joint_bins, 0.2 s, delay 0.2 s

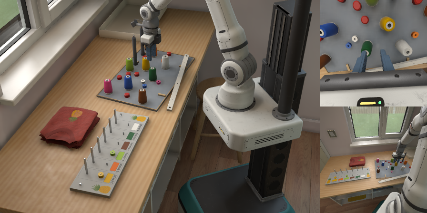R joints 58 20 117 0 43 -13, 303 -382 122, 1 0 -100, -70 -71 -1, 31. Torso joints 457. Base. Camera 820 1350 1176, -24 -76 -60, -95 32 -2

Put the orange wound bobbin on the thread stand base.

143 144 114 130 127 107 72 128 128 128 128
